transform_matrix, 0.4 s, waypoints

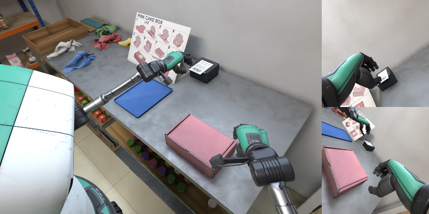R 515 -140 965, 25 19 -95, 75 58 32, 41, tips 15 19 124, 21 75 125, 4 75 125, -12 76 122, -28 78 109. L 731 244 978, 67 -7 -74, -73 10 -67, 25, tips 15 -27 124, 21 -67 125, 4 -67 125, -13 -67 122, -27 -70 110. Base. Camera 136 -258 1510, 45 55 -71, 70 -70 -10
right matrix: -0.612 0.750 0.251 0.515 0.791 0.580 0.194 -0.140 0.001 0.317 -0.948 0.965; gripper: 0.041; thumb: 0.015 0.019 0.124; index: 0.021 0.075 0.125; middle: 0.004 0.075 0.125; ring: -0.012 0.076 0.122; little: -0.028 0.078 0.109
left matrix: -0.121 -0.734 0.668 0.731 -0.993 0.098 -0.072 0.244 -0.012 -0.672 -0.741 0.978; gripper: 0.025; thumb: 0.015 -0.027 0.124; index: 0.021 -0.067 0.125; middle: 0.004 -0.067 0.125; ring: -0.013 -0.067 0.122; little: -0.027 -0.070 0.110
base: 0.000 0.000 0.000

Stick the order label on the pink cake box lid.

right matrix: -0.612 0.750 0.251 0.515 0.791 0.580 0.196 -0.140 0.002 0.318 -0.948 0.965; index: 0.021 0.076 0.126
left matrix: -0.006 -0.724 0.690 0.758 -1.000 0.008 -0.001 0.249 -0.004 -0.690 -0.724 0.977; thumb: 0.015 -0.026 0.124; index: 0.021 -0.066 0.125
